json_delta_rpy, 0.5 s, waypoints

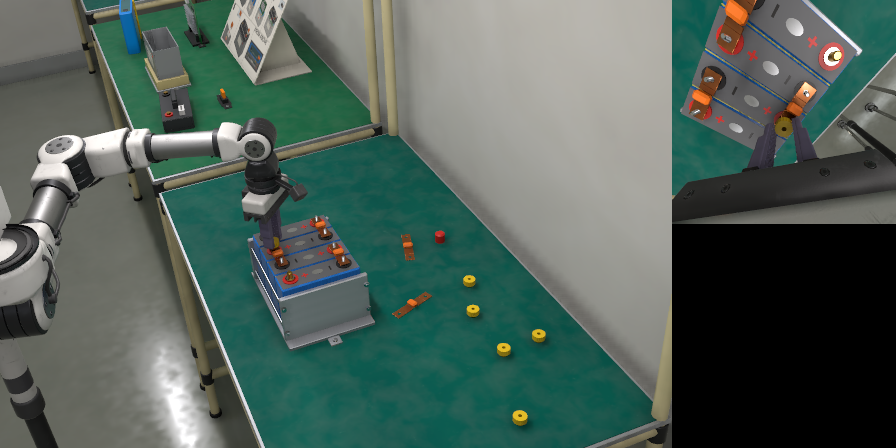R 617 351 158, 0 0 -100, -42 -91 0, 23. Base. Camera 771 -1079 1160, -1 82 -57, 100 -4 -8

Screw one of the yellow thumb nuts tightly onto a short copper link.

{"arm": {"position": {"x": 0.1, "y": 0.1, "z": -1.0}, "rotation": {"roll": -0.4, "pitch": -0.3, "yaw": -62.8}, "grip": 0.11}}
